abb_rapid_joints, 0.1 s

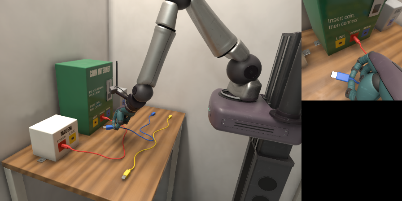R joints -19 49 2 114 64 -27 17, 535 118 64, 26 34 -90, 58 -80 -13, 0, tips 17 36 107, 20 53 108, 7 45 62, -10 43 55, -22 42 50. Torso joints 792. Camera 182 748 464, 27 -90 -34, -95 -31 6
MoveAbsJ [-19.3,49.1,1.8,114.1,63.8,-27.4,16.6], vmax, fine, tool0;
g_MoveTo 0.0;
Set_thumb [16.9,35.7,107.0];
Set_index [19.9,52.8,107.6];
Set_middle [6.5,45.4,62.3];
Set_ring [-10.4,43.0,55.5];
Set_little [-22.0,42.2,50.5];
Set_torso [791.5];

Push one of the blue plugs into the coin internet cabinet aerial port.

MoveAbsJ [-16.4,49.1,-1.5,112.3,75.3,-24.1,12.7], vmax, fine, tool0;
Set_thumb [18.3,41.9,103.3];
Set_index [20.5,47.9,104.7];
Set_middle [6.6,45.4,62.3];
Set_ring [-10.2,42.7,55.6];
Set_little [-21.3,41.3,51.0];
